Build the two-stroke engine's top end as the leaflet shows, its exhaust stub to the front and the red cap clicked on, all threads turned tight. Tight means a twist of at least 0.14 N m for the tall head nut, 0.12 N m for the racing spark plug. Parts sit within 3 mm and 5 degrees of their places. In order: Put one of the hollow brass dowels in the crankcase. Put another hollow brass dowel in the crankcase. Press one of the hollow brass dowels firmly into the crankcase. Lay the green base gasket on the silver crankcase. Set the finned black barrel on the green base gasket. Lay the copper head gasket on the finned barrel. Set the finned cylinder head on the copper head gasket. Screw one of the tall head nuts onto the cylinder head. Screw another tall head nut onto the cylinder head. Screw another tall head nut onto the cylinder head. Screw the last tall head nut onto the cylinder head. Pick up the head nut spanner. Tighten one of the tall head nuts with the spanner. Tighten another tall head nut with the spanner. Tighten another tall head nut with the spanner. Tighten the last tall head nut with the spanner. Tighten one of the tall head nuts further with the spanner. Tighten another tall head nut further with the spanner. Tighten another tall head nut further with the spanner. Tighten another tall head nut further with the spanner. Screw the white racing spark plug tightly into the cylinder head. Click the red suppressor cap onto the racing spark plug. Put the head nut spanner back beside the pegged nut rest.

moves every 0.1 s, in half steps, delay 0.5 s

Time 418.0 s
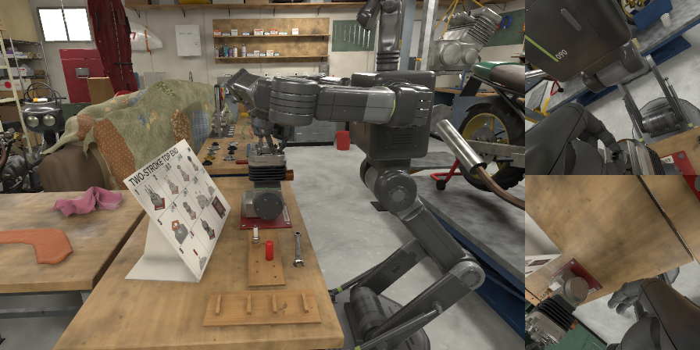C520 R495560582525500403498600500066t515506624i524587625m506588626r490540566l479539559e563523637 L510562489499600501402500483001t515464624i517442626m506455563r490457556l478458551e516518418

hold
hold
Lt502490497i501511496
Lt501497499i500504499
Lt501500500i500499500
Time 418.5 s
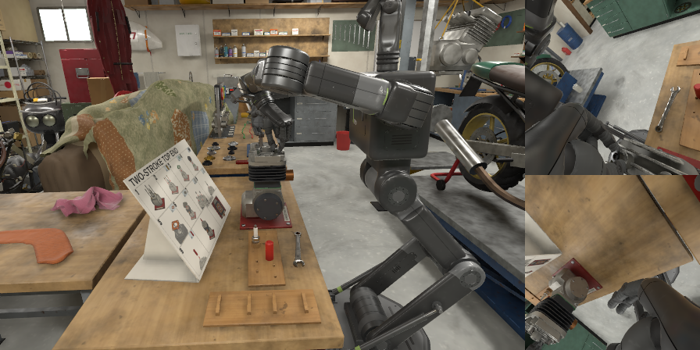C520 R496560582525500403498600499066t515506624i524587625m506588626r490540566l479539559e563523637 L510562489500600500423500563002t515465624i517442625m506455563r490457556l478458551e514504435

Lt501501500i501499500
Lt501502500i501498500
Lt501502500i500498500
Lt500504500i499496500
Lt500502500m500500502r500501502l500501501
Lm500499504r500500504l501502505
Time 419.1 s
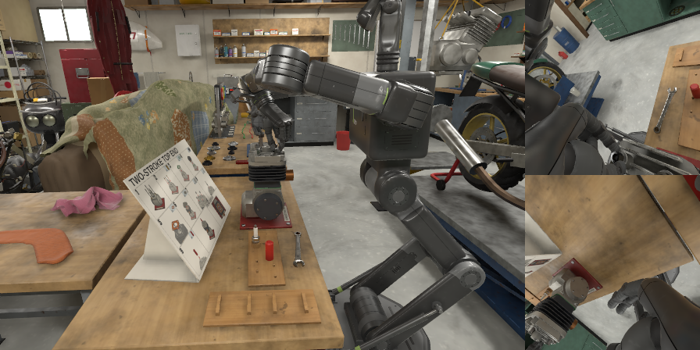C520 R495559582525500403498600500066t515506624i524587625m506588626r490540566l479539559e563523637 L510562489500600500423500564004t514467625i516441626m506455563r490457556l478458551e514504435

Li499499500m500501507r500501504l500501503
Lm500501504r500503504l501502503
Lm500502505r500502504l501502503
L504498498500492500500m500501504r500502503e502490504
L504498498500454500500r500500502e511474488
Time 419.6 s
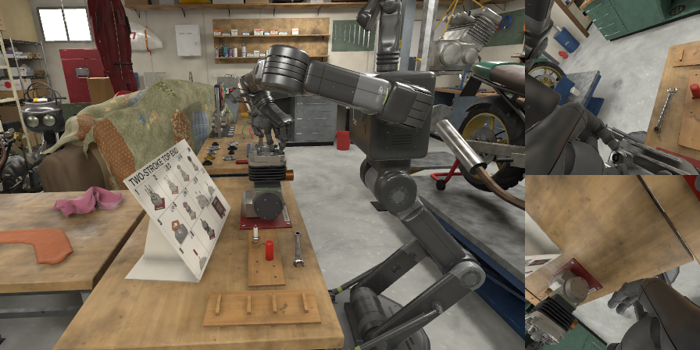C520 R495559582525500403498600500066t515506624i524587625m506588626r490540566l479539559e563523637 L510562489500600500423500564010t515470625i516437626m506455564r490458557l478459552e514504435

L501498498502412501500m500500502r500500502l500500501
L499498497502382501500m500499502l500500501
L501498496501376498500r500500502e522506418
L503498495501374498500l500499501
L502498497500374500500e543492406
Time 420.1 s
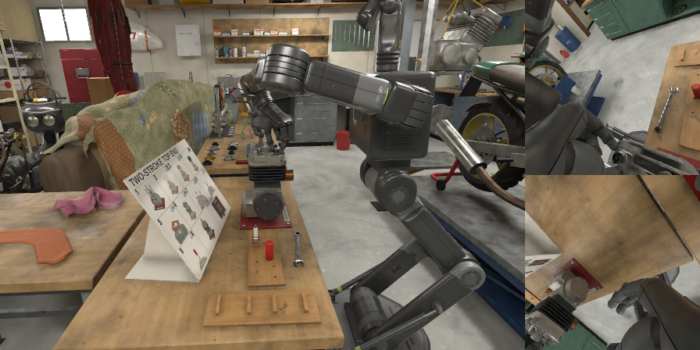C520 R495560582525500403498600500066t515506624i524587625m506588626r490540566l479539559e563523637 L510562489500600500421500561009t515470625i515436626m506457572r490460563l479462557e514503435

L504498498500374500500
L503496499500374500500
L503498499503374499500e569474414
L501498498502374501500
L502498497502378501500e575430457
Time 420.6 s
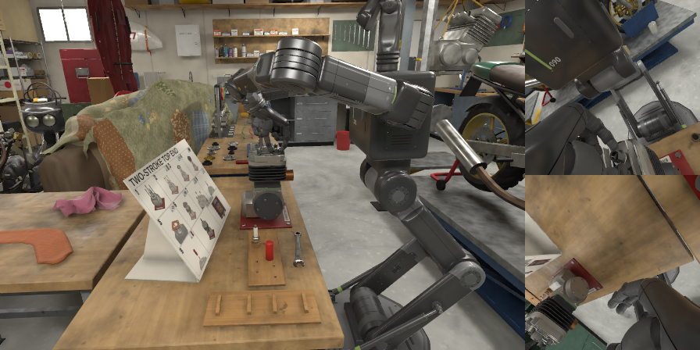C520 R495560582525500403498600500066t515506624i524587625m506588626r490540566l479539559e563523637 L510562488500600500404500472009t515470625i515436626m506456575r490460566l478461559e519501421

L504496498502384501500
L504496501502408501500e562394523
L504496501502438501500
L500498500500456500500
L499498497500462500500
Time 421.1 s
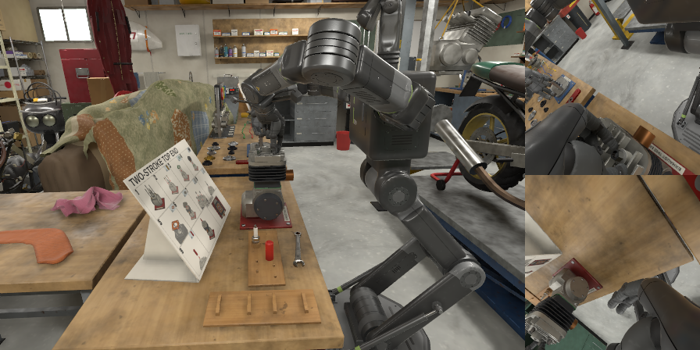C520 R495559582525500403498600500066t515506624i524587625m506588626r490540566l479539559e563523637 L510562488500600500475500403009t515470625i515436626m506456575r490460566l478461559e533496400

L498500496500464500500e528432558
L502498497500466500500e521456541
L502498497500464500500e514474526
L502498497500462500500e510480521
L501500498500460500500e500492510
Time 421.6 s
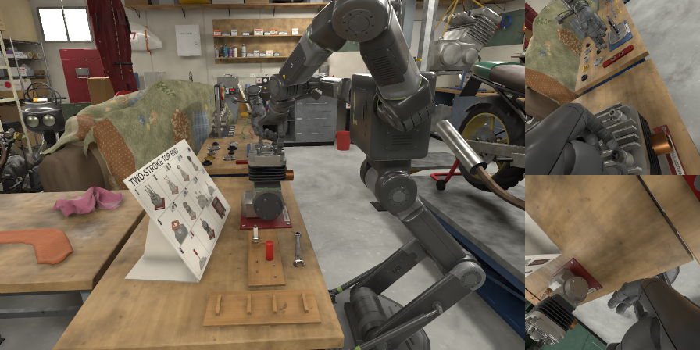C520 R496559582525500403498600500066t515506624i524587625m506588626r490540566l479539559e563523637 L510562489500600500535500406010t515470625i515436626m506456575r490460566l478461559e546476404

L500498500500458500500e488512492
L500498500502456501500e479528478
L499498497503456499500e474532477
L499498497502454501500e469530489
L501498498500432500500e454532510
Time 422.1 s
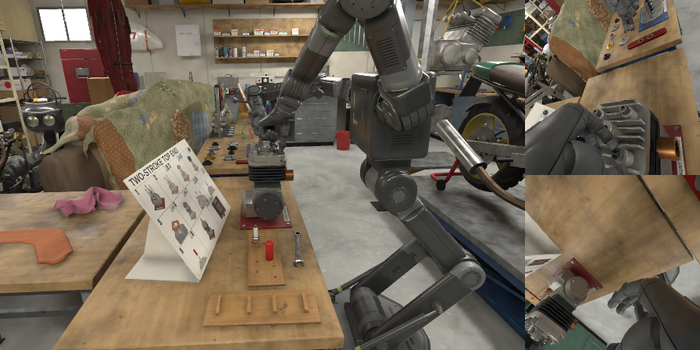C520 R496559582525500403498600500066t515506624i524587625m506588626r490540566l479539559e563523637 L511562488500600500561500421010t515470625i515436626m506456575r490460566l478461559e551465413

L501498498500404500500
L500498500501382498500
L500498500500376500500
L502500501500374500500
L502500497498374499500e452516603
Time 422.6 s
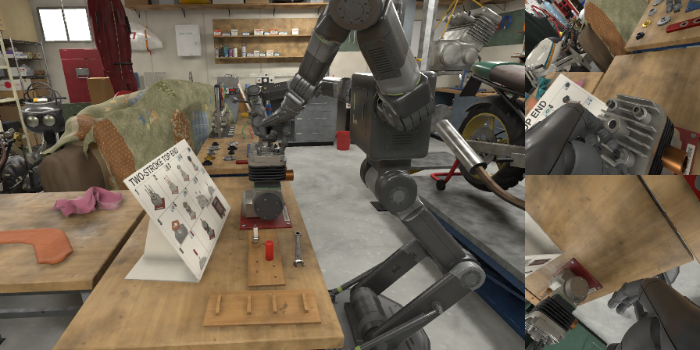C520 R496559582525500403498600500066t515506624i524587625m506588626r490540566l479539559e563522637 L510562488500600501585501448010t515470625i515436626m506456575r490460566l478461559e546470410

L501500496499374497500e447536580
L502500494499374497500t500498500i500502500
L501500496498372499500
L503498499498376499500t500498500i500503500
L503498499500410500500t500497500i501506500
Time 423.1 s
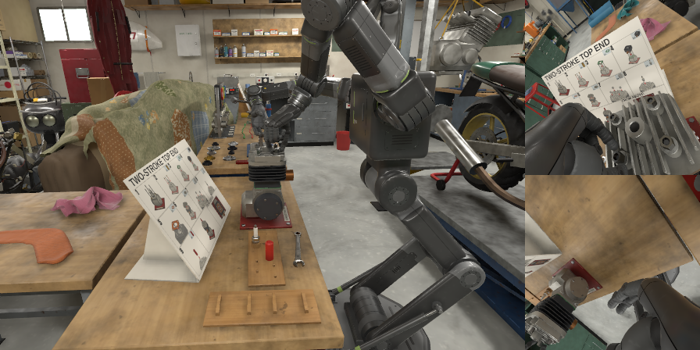C520 R496560583525500403498600500066t515506624i524587625m506588626r490540566l479539559e563523637 L510562489499600501592500539010t515470625i515436626m506456575r490460566l478461559e537468431

L501500498t500499500i501506500
L501502496500490500500i501507500
L502500497500502500500t500495498i500505498m500500499
L502500497500538500500t501488497i501509496m500500497r500499498l501500498
L503498499502582501500t502483495i502513494r500500497
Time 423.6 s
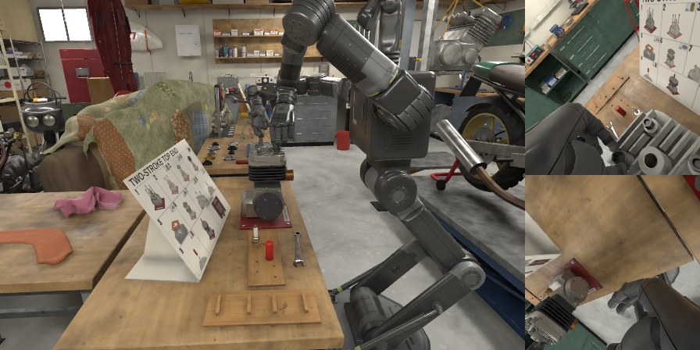C520 R495559582525500403498600500066t515506624i524587625m506588626r490540566l479539559e563523637 L510562489500600500515500599006t515468625i515439626m506456575r490460566l478461559e528475447

L501498498502614501500m500500497r500500497l501499497e518480456
L502496497502624501500m500500497r500500497
L502498497499626502500i502514495m500500497r500500497l501500498
L502498497499626502500t500486495m500500497r500500497l500500498
L502498497500626500500e524518383
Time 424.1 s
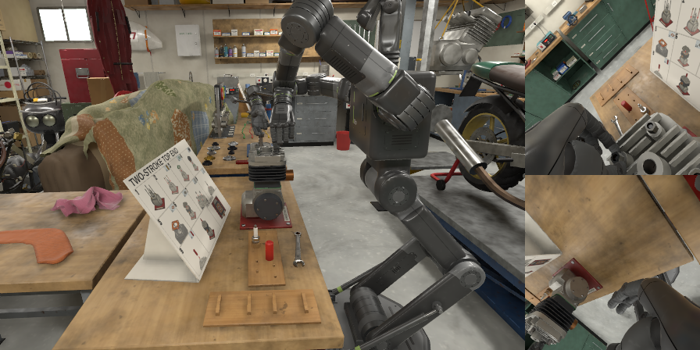C520 R495560582525500403498600500066t515506624i524587625m506588626r490540566l479539559e563523637 L510563489500600500519500598002t515467624i516443625m507456573r490460565l479461558e527476448

L502498497500626500500m500500497r500499497l500500498
L502498497502624501500e537544365
L502498497502618501500t498487496m500500497r500499497l500499498
L502498497502606501500e543538401
L502498497502592501500m500500497r500499499
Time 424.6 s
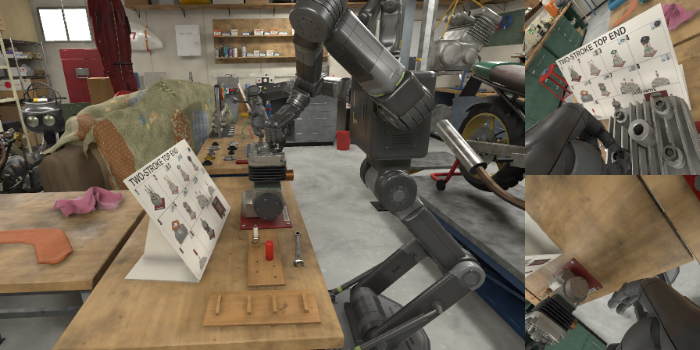C520 R495560582525500403498600500066t515506624i524587625m506588626r490540566l479539559e562522637 L510563489500600500593500537001t517465624i516443626m507456568r490460560l479460554e531474432

L502498497500582500500e529516454
L501498496501576498500t498488496i503516494m500499499r499499499l500499499
L501498496501572498500e498554460
L501498496503570499500e483588457
L501498496503572499500e473604465
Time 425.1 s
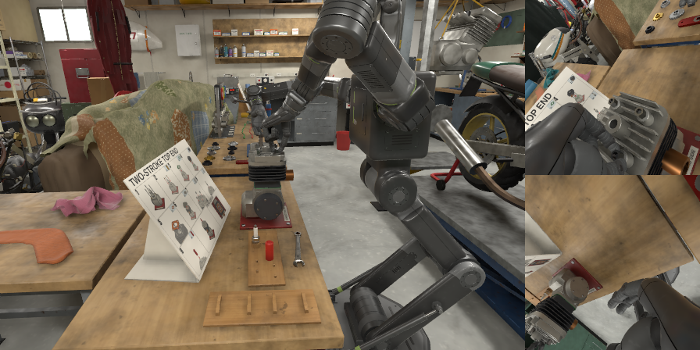C520 R495560582525500403498600500066t515506624i524587625m506588626r490540566l479539559e563523637 L510563489500600500584500445001t517464624i516442626m507456565r490459557l478459552e539483404

L501498496501580498500e464610482
L499498497499590497500e451614505
L501498496499602497500
L501498496501614498500
L501496496501622498500
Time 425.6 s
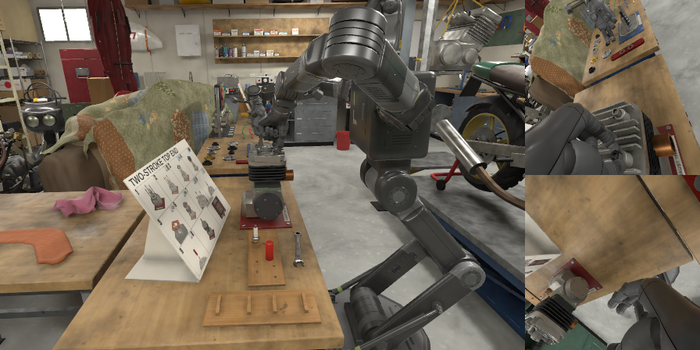C520 R495559582525500403498600500066t515506624i524587625m506588626r490540566l479539559e563523637 L510563489499600500537501407001t515464624i516442626m507455563r490458556l478458551e541493394

L499498497501626498500
L501498498498626499500e434516600
L501496498498626499500t501489496r500499500e442494606
L501496498497628501500t502488496
L501496498498626499500e461486599
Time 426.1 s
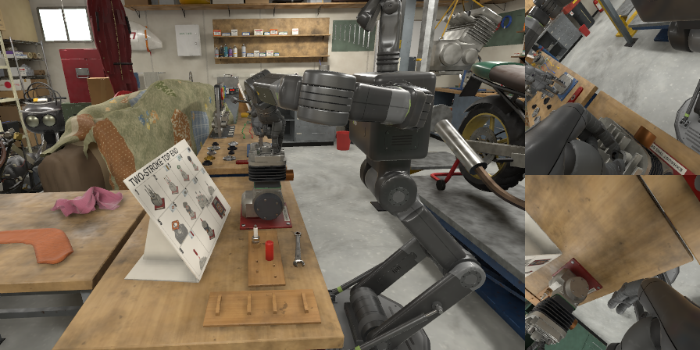C520 R495559582525500403498600500066t515506624i524587625m506588626r490540566l479539559e563523637 L510563489499600501459500409001t514464624i516441626m507455563r490458556l478458551e530515396

L501496498497628501500e474454594
L501496498497626501500e491414588
L502496497499610502500e502404574
L502498497498566499500
L502496497
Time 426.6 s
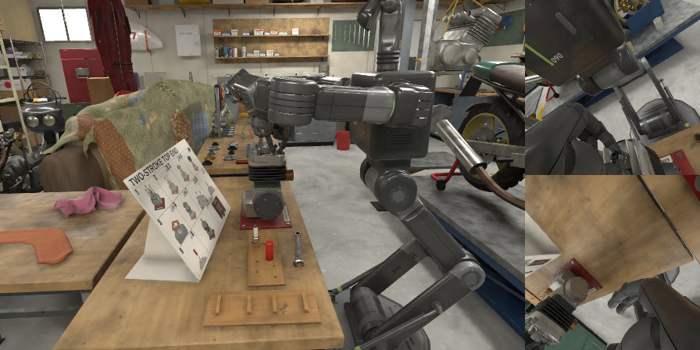C520 R495560582525500403498600500066t515506624i524587625m506588626r490540566l479539559e563523637 L510563489499600501401499488000t514464624i516443626m507455563r490457556l478458551e516519417

hold
hold
Lt502488496i502513495
Lt501495499i501506499
Lt501500500i500499500
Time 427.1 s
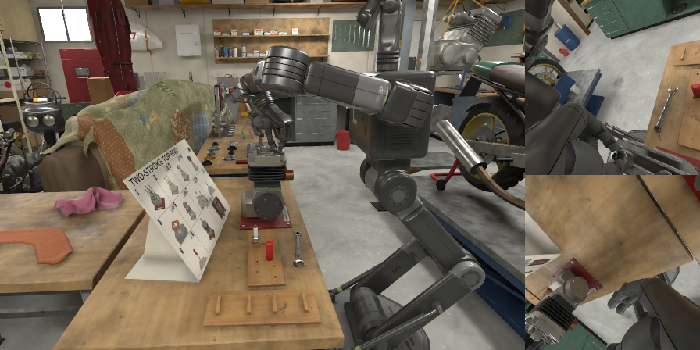C520 R496559583525500403498600499066t515506624i524587625m506588626r490540566l479539559e563523637 L510563489500600500423500564002t514465624i516442626m507455563r490457556l478458551e514504435

Lt500501500i500499500
Lt500501500i500498500
Lt500502500i499498500
Lt500504500i499495500m500500501
Lt501504499i499496499m500499503r500502504l500501501
Lt501501500m500501506r500501504l501502505
Lt501500500m500504506r500500505l500502504
Lm499502506r500501505l501501506
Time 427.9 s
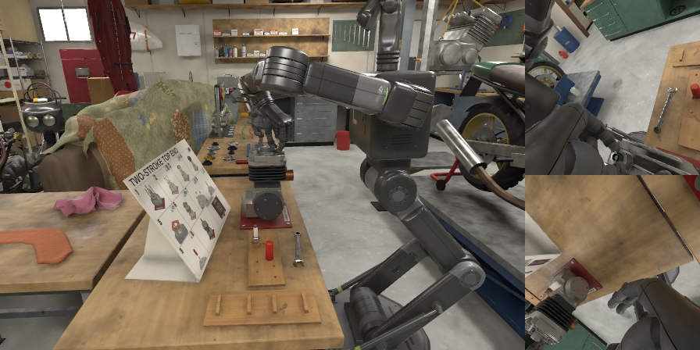C520 R495559582525500403498600500066t515506624i524587625m506588626r490540566l479539559e563523637 L510562489500600500423500564005t514467625i516440626m507455563r490457556l478458551e514504435

Lm499500505r500501505
L504498498502498501500r500501503l501500503e502490504
L504498498502464501500r500500502e510472492
L502498497500420500500m500500501l500500501e515474467
L499498497500384500500
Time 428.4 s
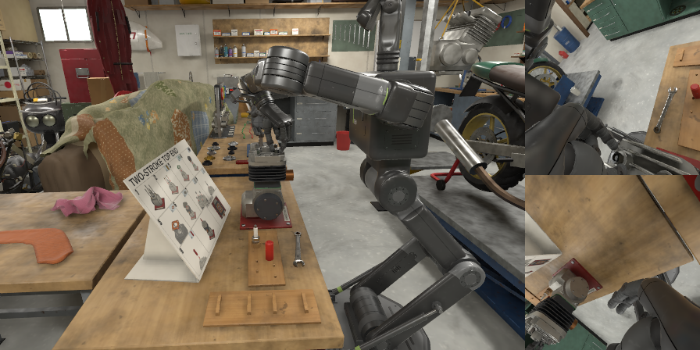C520 R495560582525500403498600500066t515506624i524587625m506588626r490540566l479539559e563523637 L510562489500600500423500564010t515471624i515436625m507456569r490458560l478460555e514504435

L501500496501376498500
L502498497503374499500e529506408
L504498498501374498500e540494406
L503496499500374500500
L503498499500374500500
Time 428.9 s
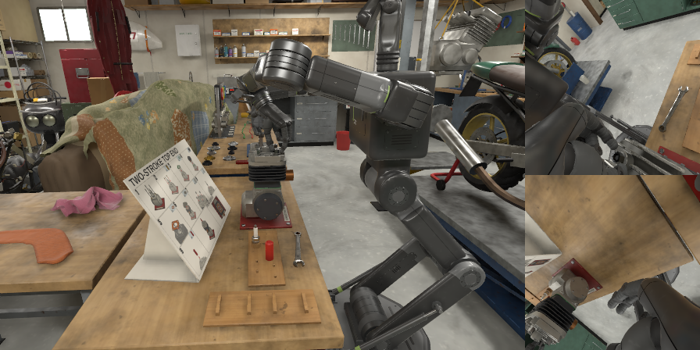C520 R495560582525500403498600500066t515506624i524587625m506588626r490540566l479539559e563523637 L510562489499600500411499545010t515470624i515436625m506457574r490459566l479461559e515501433

L502498497502376501500e567482410
L502498497502374501500e574462424
L502498497502378501500e574436452
L503496499502382501500e574404488
L504496501503404499500
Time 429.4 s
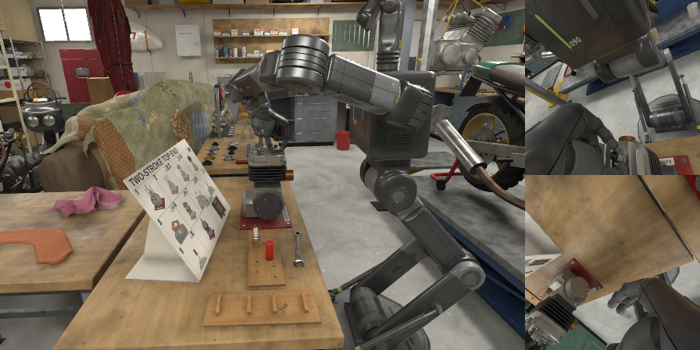C520 R495559582525500403498600500066t515506624i524587625m506588626r490540566l479539559e563523637 L510563489500600500415500447010t515470624i515436625m506457574r490459566l479461559e523501413

L504496501503432499500
L502498501502454501500e535418548
L498498499500462500500
L499498497500464500500e530430559
L501498496500464500500e524452543
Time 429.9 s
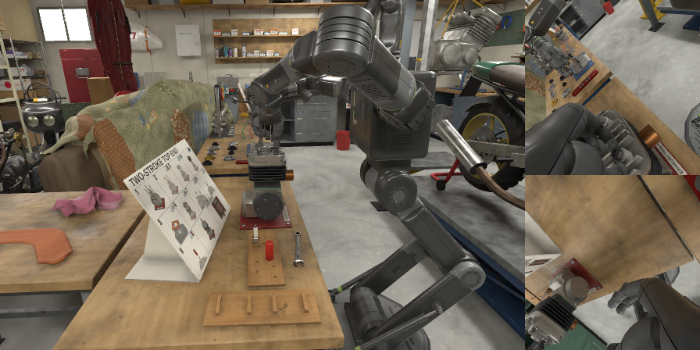C520 R495559582525500403498600500066t515506624i524587625m506588626r490540566l479539559e563523637 L510563488500600499500499400010t515470624i515436625m506457574r490459566l479461559e539489398

L502498497500466500500e516470530
L502500497500464500500e510478524
L501500498500460500500e503488514
L501498498500458500500e492508494
L500496500500456500500e480526479
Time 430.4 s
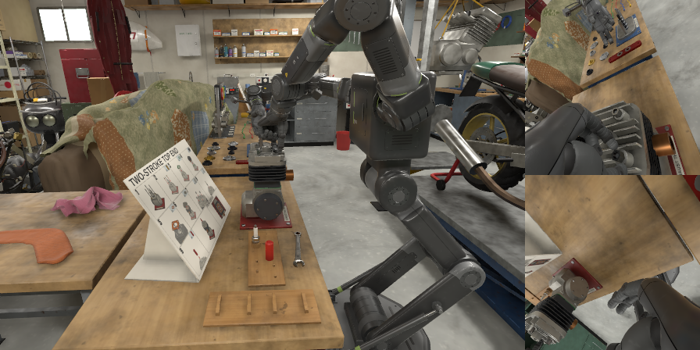C520 R495559582525500403498600500066t515506624i524587625m506588626r490540566l479539559e563523637 L510562489500600500542500409010t515470624i515436625m506457574r490459566l479461559e548470409

L498498499502456501500e474534477
L499498497502456501500e473532486
L501498498500440500500e458534501
L501498498501412498500e450518541
L500500500500388500500
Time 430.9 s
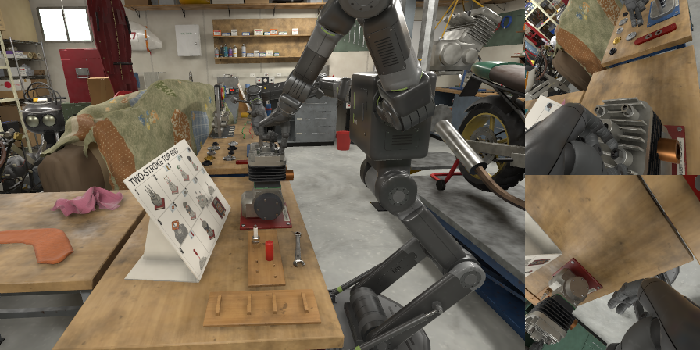C520 R496559582525500403498600500066t515506624i524587625m506588626r490540566l479539559e563523637 L511563489500600500567500426010t515470624i515436625m506457574r490459566l479461559e550466413

L500500500500378500500
L500498500498374499500
L501498498500374500500e458504612
L502500497498372499500e448530590
L502500494498374499500
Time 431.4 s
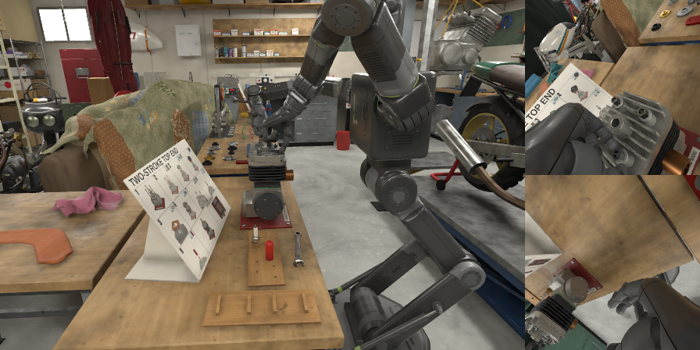C520 R496559582525500403498600500066t515506624i524587625m506588626r490540566l479539559e563523637 L510562488500600501593500464010t515470624i515436625m506457574r490459566l479461559e542473412

L501500496499372497500t500499500
L502498497500374500500t501494499i501505499m500500499r500500499l500500499
L503500499500398500500t500498500i500501500m500500501r500501500l500501500
L501500498500444500500t500496500i500503500m500500501
L501500496500480500500t500502501i500502501r500500501l500500501
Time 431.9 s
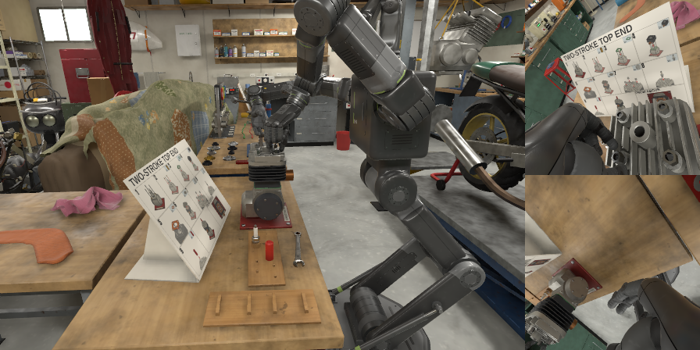C520 R496560583525500403498600500066t515506624i524587625m506588626r490540566l479539559e563523637 L510562489499600501580500560010t515470624i515436625m506457574r490459566l479461559e532472437

Lt500502500i500504500
L502500497500526500500i500505500
L501500498500570500500i500505500
L503498499500608500500i500505500e517482465
L503498499502622501500t500496499i500503498m500500499l501500499
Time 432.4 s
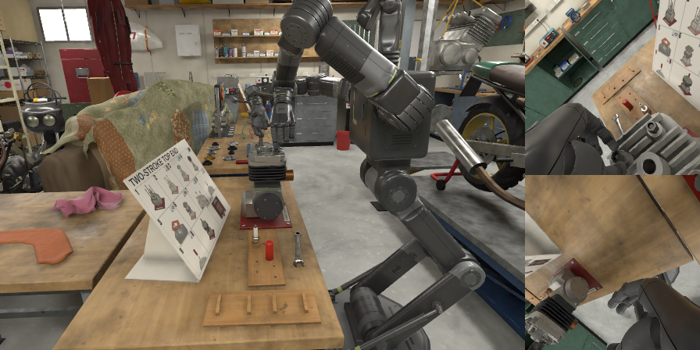C520 R495560582525500403498600500066t515506624i524587625m506588626r490540566l479539559e563523637 L510563489500600501506499600005t515467624i516438625m506457574r490460566l478461559e527476448

L503498499502626501500t501489498i502509497m500500497r500500498l501500498
L501498498500624500500t501485496i502513495r500500497l501500497e518502406
L501498498500626500500t501486496i502513495m500500497r500500497
L501498498500626500500i502513495m500500497r500500497l501500497e528526374
L504500498502624501500m500500497r500500497
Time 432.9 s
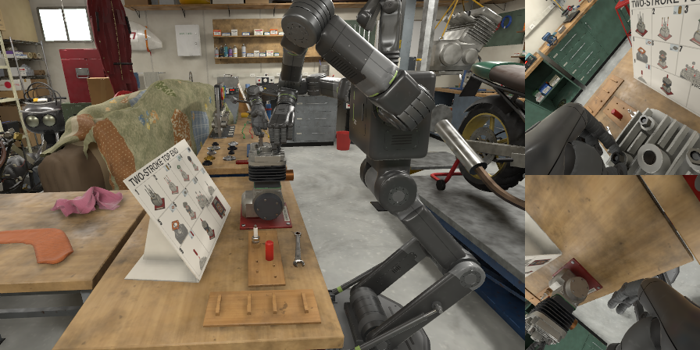C520 R495560582525500403498600500066t515506624i524587625m506588626r490540566l479539559e563523637 L510563488500600500540500592005t515469624i516443626m506457575r490460566l478461560e528475445

L504500498502620501500m500500497r500500497l500500498e538548373
L505500496502610501500m500500497r500500497l500500498e542542396
L503500495500596500500t500491497m500500497r500499497l500500498e539526425
L503500495500584500500
L502500497500576500500t501491497m500500497r500499498l500499498
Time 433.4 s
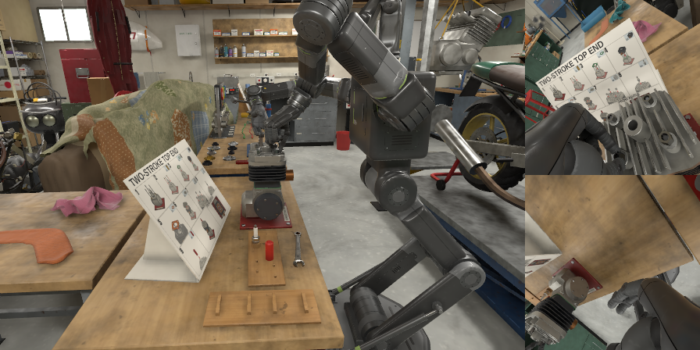C520 R495559582525500403498600500066t515506624i524587625m506588626r490540566l479539559e563523637 L510563489501600500599499513000t516463623i516446625m506457570r490460563l479461556e533477422

L502500497503574499500e504548462
L502500497503572499500e488578460
L502500497501572498500m500499499r500499499l500499499e474602463
L502500497499578497500e464610478
L502500497499588497500e455612498
